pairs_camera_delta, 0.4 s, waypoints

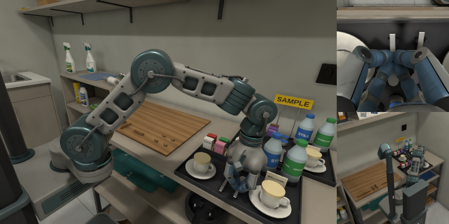R 228 232 552, -3 92 38, -13 -38 92, 5, tips 0 -12 158, 11 0 159, 0 12 158, -11 0 159. Base. Camera 1319, 3 -92 -39

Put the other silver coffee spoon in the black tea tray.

position x=+0 y=+4 z=+1 grip=-5 thumb thumb_x=+0 thumb_y=+3 thumb_z=-2 index index_x=-7 index_y=+0 index_z=-4 middle middle_x=+0 middle_y=-6 middle_z=-4 ring ring_x=+7 ring_y=+0 ring_z=-5 | base forward=+0 left=+0 turn_left=+0.0
